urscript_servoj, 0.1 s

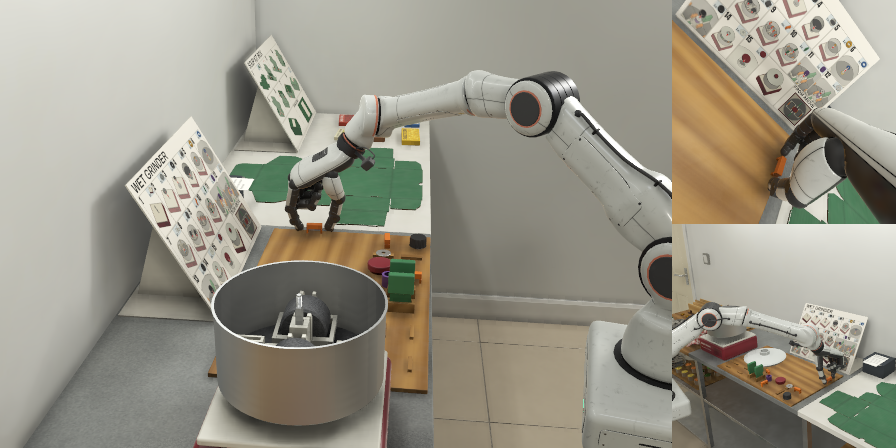R joints 30 50 61 19 48 -80, 792 -329 813, 3 -14 -99, 97 26 0, 27, tips 22 33 177, 22 100 178, 9 62 106, -14 57 94, -30 56 84. Torso joints 398. Base. Camera 266 1207 1541, 27 -87 -41, -95 -30 1
servoj([0.5277, 0.8722, 1.0635, 0.3355, 0.8394, -1.3899])
rq_move(205)
set_thumb([0.022, 0.033, 0.177])
set_index([0.022, 0.100, 0.178])
set_middle([0.009, 0.062, 0.106])
set_ring([-0.014, 0.057, 0.094])
set_little([-0.030, 0.056, 0.084])
set_torso([0.398])
set_base([0.000, 0.000, 0.0000])

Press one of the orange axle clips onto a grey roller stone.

rq_move(216)
set_thumb([0.022, 0.038, 0.177])
set_index([0.022, 0.096, 0.178])
set_little([-0.030, 0.056, 0.083])
set_base([0.000, 0.000, 0.0001])
